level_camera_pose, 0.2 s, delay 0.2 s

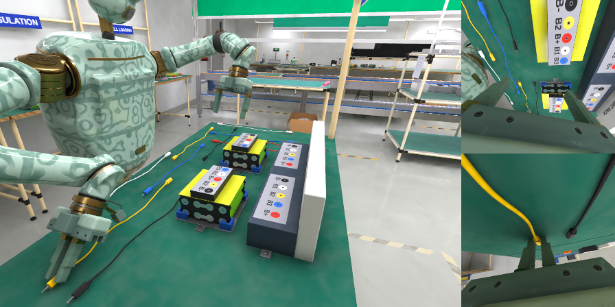R -333 415 338, -23 69 -68, 94 0 -33, 13. L -3 219 846, -23 93 -28, 79 1 -61, 110. Base. Camera 431, 1 41 91, 100 -1 0
R417604334477569432594500467013 L499555462477593472579501439110 B500500500

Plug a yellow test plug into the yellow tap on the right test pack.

R414594332477571433594499467000 L499555461477593472579501439110
